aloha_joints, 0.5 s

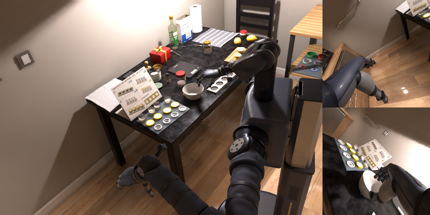R joints -21 39 44 106 83 -57 -46, 440 -518 855, 47 3 -88, 84 29 46, 40, tips 15 19 124, 21 75 125, 4 75 125, -12 75 122, -28 77 110. L joints 47 99 -31 121 93 -65 19, 431 400 1028, 0 0 -100, -99 17 0, 96, tips 15 12 123, 21 -106 124, 4 -106 125, -13 -107 122, -28 -104 102. Torso joints 620. Base. Camera -2 895 1875, 38 -69 -61, -92 -37 -15
[0.824, 1.733, -0.545, 2.120, 1.622, -1.135, 0.323, 1.00, 0.015, 0.012, 0.123, 0.021, -0.106, 0.124, 0.004, -0.106, 0.125, -0.013, -0.107, 0.122, -0.028, -0.104, 0.102, -0.361, 0.683, 0.776, 1.849, 1.454, -0.993, -0.806, 0.42, 0.015, 0.019, 0.124, 0.021, 0.075, 0.125, 0.004, 0.075, 0.125, -0.012, 0.075, 0.122, -0.028, 0.077, 0.110, 0.620, 0.000, 0.000, 0.000]

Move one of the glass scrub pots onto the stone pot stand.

[0.824, 1.733, -0.545, 2.120, 1.621, -1.136, 0.324, 1.00, 0.015, 0.012, 0.123, 0.021, -0.106, 0.124, 0.004, -0.106, 0.125, -0.013, -0.107, 0.122, -0.028, -0.104, 0.102, -0.361, 0.683, 0.776, 1.848, 1.454, -0.993, -0.806, 0.95, 0.015, -0.008, 0.124, 0.023, 0.103, 0.125, 0.006, 0.102, 0.126, -0.010, 0.041, 0.082, -0.022, 0.043, 0.085, 0.620, 0.000, 0.000, 0.000]
